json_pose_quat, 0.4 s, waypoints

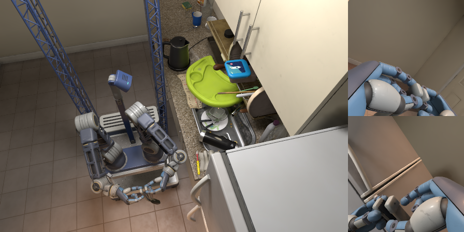R 589 39 1079, -5 100 1, 99 4 15, 18, tips 13 18 105, 13 61 106, 5 37 62, -8 34 55. L 580 75 1094, 8 -100 -5, -100 -8 0, 1, tips 14 -30 106, 22 -56 106, 5 -32 89, -8 -32 89. Camera 938 139 2238, -53 11 -84, 22 98 -1
{"right": {"position": [0.589, 0.039, 1.079], "rotation": [0.475, -0.445, -0.545, -0.529], "gripper": 0.018, "thumb": [0.013, 0.018, 0.105], "index": [0.013, 0.061, 0.106], "middle": [0.005, 0.037, 0.062], "ring": [-0.008, 0.034, 0.055]}, "left": {"position": [0.580, 0.075, 1.094], "rotation": [0.468, 0.532, -0.493, 0.505], "gripper": 0.001, "thumb": [0.014, -0.030, 0.106], "index": [0.022, -0.056, 0.106], "middle": [0.005, -0.032, 0.089], "ring": [-0.008, -0.032, 0.089]}}

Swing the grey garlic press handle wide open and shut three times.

{"right": {"position": [0.589, 0.035, 1.081], "rotation": [0.480, -0.437, -0.541, -0.534], "thumb": [0.013, 0.018, 0.104]}, "left": {"rotation": [0.507, 0.500, -0.466, 0.526], "gripper": 0.000, "thumb": [0.017, -0.052, 0.098], "index": [0.017, -0.038, 0.100], "middle": [0.005, -0.031, 0.089]}}
